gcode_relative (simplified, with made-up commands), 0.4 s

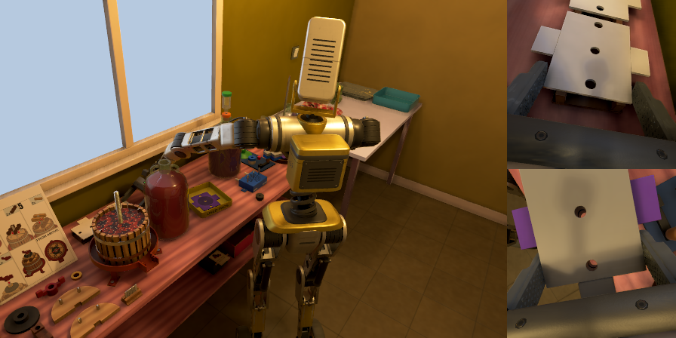R 506 -62 160, -18 40 -90, 91 41 0, 90. L 267 670 35, -59 65 -48, 74 67 0, 89. Base. Camera -1042 416 999, 84 -18 -52, -16 -98 7

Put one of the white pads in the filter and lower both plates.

T1 G91 G1 X0.0 Y0.0 Z0.0 A0.0 B0.0 C0.0 S79.3
T2 G91 G1 X0.9 Y-16.2 Z17.4 A-0.3 B-0.4 C-1.0 S81.2
